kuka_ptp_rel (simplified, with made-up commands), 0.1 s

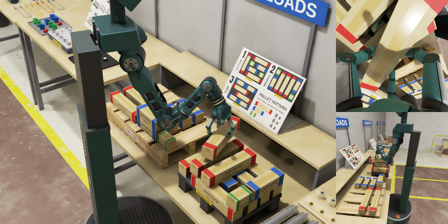R joints 22 19 123 -18 -106 -162, 430 -179 308, -1 2 -100, -62 78 2, 69, tips 0 -49 153, 34 20 151, -35 20 151. Torso joints 669. Base. Camera -315 -1627 1520, 27 78 -56, 95 -33 -1

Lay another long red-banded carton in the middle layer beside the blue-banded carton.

PTP_REL {A1 2.80, A2 1.98, A3 -3.44, A4 0.47, A5 1.36, A6 0.43}
GRIP(54.1)
